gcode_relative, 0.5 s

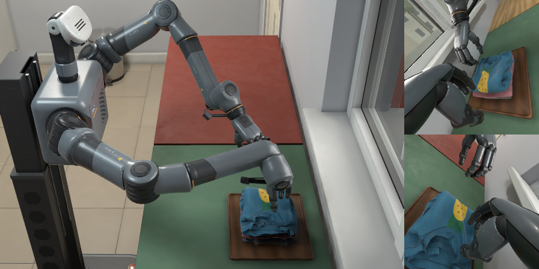R 687 -243 130, 7 -2 -100, 22 98 -1, 42, tips 17 18 123, 26 77 124, 6 77 124, -15 77 121. L 617 -58 156, 15 -10 -98, -61 78 -17, 46, tips 17 -16 123, 26 -78 125, 6 -78 125, -15 -78 121. Base. Camera 507 -1435 1224, -3 81 -58, 100 2 -1

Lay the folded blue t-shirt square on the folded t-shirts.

T1 G91 G1 X-46.3 Y9.9 Z3.1 A0.5 B2.5 C1.9 S39.6
T1 M100 (thumb) -0.2 -1.0 0.3
T1 M100 (index) -0.1 -1.2 0.0
T1 M100 (middle) 0.0 -1.2 0.4
T1 M100 (ring) 0.1 -1.2 0.0
T2 G91 G1 X0.0 Y0.0 Z0.0 A0.0 B0.0 C0.0 S45.5
